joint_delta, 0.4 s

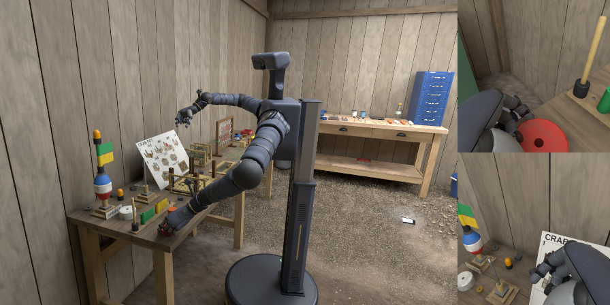R joints 99 65 -90 119 -103 47 -100, 539 -154 1134, 6 64 -77, 100 -9 0, 22, tips 15 21 125, 15 73 126, 6 44 74, -10 40 66, -22 39 60. L joints 48 70 -96 114 -7 -55 157, 486 334 799, 47 -36 -81, -61 -79 0, 50, tips 15 -1 125, 15 -89 125, 6 -44 74, -10 -40 66, -22 -39 60. Torso joints 717. Base. Camera 168 1302 1428, 7 -95 -29, -100 -8 2

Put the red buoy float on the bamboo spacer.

R500500500500500500500499t500500500i500500500m500500500r500500500l500500500 L501502501503502499498482t501487501i501514500m500500497r500500497l501500497 B500500500
